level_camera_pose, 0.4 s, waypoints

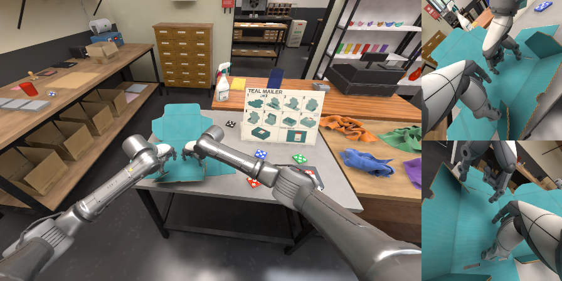R -94 646 546, 0 100 1, -89 -1 45, 51, tips 11 4 135, 16 97 136, 7 47 80, -11 43 71. L -195 607 494, 0 100 0, -39 0 -92, 50, tips 11 -5 134, 16 -97 136, 7 -47 80, -11 -44 72. Base. Head 3 42. Camera 664, 0 67 74, 100 0 0
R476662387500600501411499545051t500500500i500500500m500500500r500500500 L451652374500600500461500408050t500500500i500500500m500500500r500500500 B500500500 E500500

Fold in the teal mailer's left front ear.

R477666386498600501411497545000t503539495i503462495m500500496r500500497 L452653373500600500461500408048t500499500m500500499r500501500
